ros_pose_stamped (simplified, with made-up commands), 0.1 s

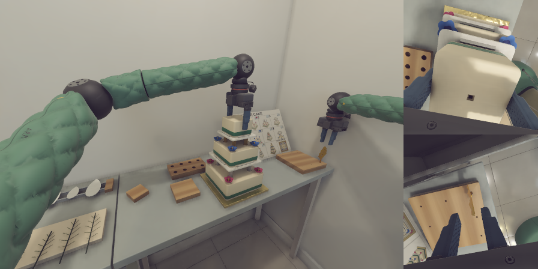R 934 -599 154, 0 0 -100, -91 -42 0, 30. L 754 -95 296, 0 0 -100, -87 -48 0, 91. Base. Head 4 20. Camera 156 3 467, 93 7 -35, 8 -100 0
right_pose: {position: {x: 0.9335, y: -0.5988, z: 0.1537}, orientation: {x: -0.841, y: 0.541, z: -0.001, w: 0.001}}
right_gripper: {position: 0.0304}
left_pose: {position: {x: 0.7541, y: -0.0945, z: 0.2959}, orientation: {x: -0.862, y: 0.508, z: 0.001, w: 0.001}}
left_gripper: {position: 0.0909}
base: {forward: 0.0000, left: 0.0000, turn_left: 0.000}
head: {pan: 0.076, tilt: 0.346}

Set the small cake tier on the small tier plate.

right_pose: {position: {x: 0.9337, y: -0.5989, z: 0.1536}, orientation: {x: -0.841, y: 0.541, z: 0.000, w: 0.000}}
left_pose: {position: {x: 0.7543, y: -0.0946, z: 0.2954}, orientation: {x: -0.862, y: 0.508, z: 0.002, w: 0.000}}
left_gripper: {position: 0.1099}
